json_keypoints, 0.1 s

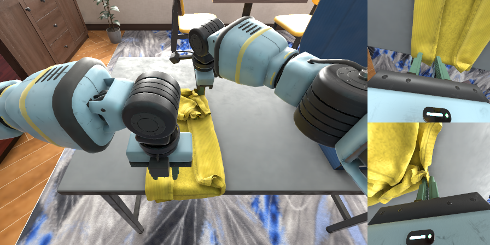R 719 -59 27, 23 0 -97, 97 7 23, 5. L 402 41 46, 0 0 -100, 0 -100 0, 32. Base. Head 0 49. Camera 223 0 422, 66 0 -75, 0 -100 0
{"right": {"points": [690.7, -58.7, 143.5, 706.9, -60.0, 24.0, 730.7, -58.3, 29.7]}, "left": {"points": [401.8, 40.7, 166.1, 401.6, 14.9, 46.0, 401.5, 67.3, 46.2]}, "base": [0.0, 0.0, 0.000], "head": [-0.002, 0.852]}

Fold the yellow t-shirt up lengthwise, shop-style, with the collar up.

{"right": {"points": [690.8, -58.7, 143.5, 707.8, -59.9, 24.2, 729.8, -58.3, 29.4]}, "left": {"points": [399.8, 36.7, 153.1, 399.5, 10.9, 33.0, 399.5, 63.4, 33.2]}, "base": [-0.2, 0.0, 0.000]}
